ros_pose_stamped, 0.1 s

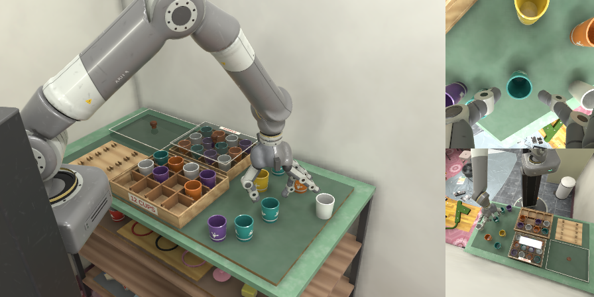R 403 -434 106, 0 -1 -100, 39 -92 1, 64, tips 0 -45 176, 30 125 157, 0 43 178, -30 125 157. Base. Camera -530 -535 835, 83 21 -52, 22 -98 -5
pose: {position: {x: 0.4034, y: -0.4341, z: 0.1064}, orientation: {x: 0.980, y: 0.201, z: 0.001, w: 0.004}}
gripper: {position: 0.0641}
thumb: {thumb_x: 0.0000, thumb_y: -0.0448, thumb_z: 0.1759}
index: {index_x: 0.0303, index_y: 0.1250, index_z: 0.1566}
middle: {middle_x: 0.0000, middle_y: 0.0426, middle_z: 0.1785}
ring: {ring_x: -0.0303, ring_y: 0.1249, ring_z: 0.1568}
base: {forward: 0.0000, left: 0.0000, turn_left: 0.000}

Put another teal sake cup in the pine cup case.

pose: {position: {x: 0.4035, y: -0.4341, z: 0.1018}, orientation: {x: 0.980, y: 0.201, z: 0.001, w: 0.005}}
gripper: {position: 0.0648}
thumb: {thumb_x: 0.0000, thumb_y: -0.0452, thumb_z: 0.1759}
index: {index_x: 0.0303, index_y: 0.1249, index_z: 0.1567}
middle: {middle_x: 0.0000, middle_y: 0.0429, middle_z: 0.1785}
ring: {ring_x: -0.0303, ring_y: 0.1248, ring_z: 0.1569}
